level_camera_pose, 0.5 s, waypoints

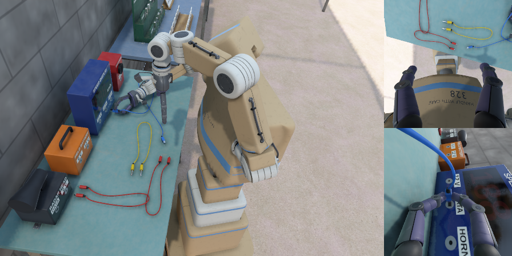R -303 985 1073, -62 7 -78, -17 -98 5, 6, tips 0 -10 144, 0 12 146. L -55 669 765, 0 100 0, -21 0 98, 126, tips 0 75 146, 0 -74 147. Base. Camera 1037, 6 71 70, 100 -8 0
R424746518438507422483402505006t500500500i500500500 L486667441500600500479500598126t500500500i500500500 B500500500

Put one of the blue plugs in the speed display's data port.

R423746519437507422484401505000t500531480i500450456
